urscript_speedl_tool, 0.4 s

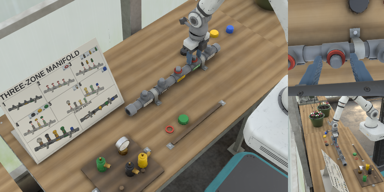R 211 1147 1102, 0 100 0, 73 0 68, 50. Base. Camera 1228, 0 79 61, 100 0 0

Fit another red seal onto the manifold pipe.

speedl(in_tool([0.007, 0.011, -0.050, 0.00, 0.00, 0.00]), a=5)
rq_move(138)
set_base([0.000, 0.000, 0.000])
